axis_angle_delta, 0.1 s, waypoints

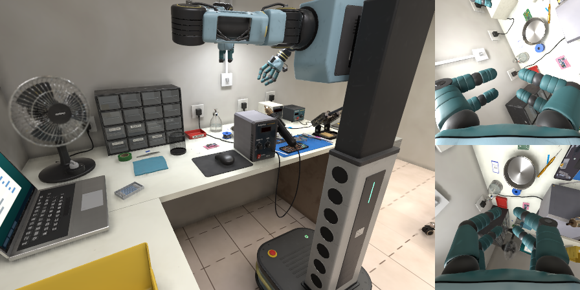R 511 -46 1069, 32 51 -80, -93 4 -35, 18, tips 19 -17 131, 19 17 132, -19 17 131, -19 -17 131. L 464 201 1189, 55 -43 -72, -57 44 -70, 28, tips 19 22 109, 19 -22 109, -19 -22 109, -19 22 109. Base. Camera -493 739 1214, 83 -41 -39, -45 -89 -2

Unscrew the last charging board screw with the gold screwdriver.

right position: -1.5 0.1 -5.1; rotation: -0.63 0.55 -0.55 20.1; gripper: 1.8; thumb: 0.0 0.0 0.0; index: 0.0 0.0 0.0; middle: 0.0 -0.1 0.0; ring: 0.0 0.1 0.0
left position: 0.1 0.0 0.0; rotation: 0.74 0.67 -0.06 0.2; thumb: 0.0 0.0 0.0; index: 0.0 0.0 0.0; middle: 0.0 0.0 0.0; ring: 0.0 0.0 0.0
base: 0.0 0.0 0.0
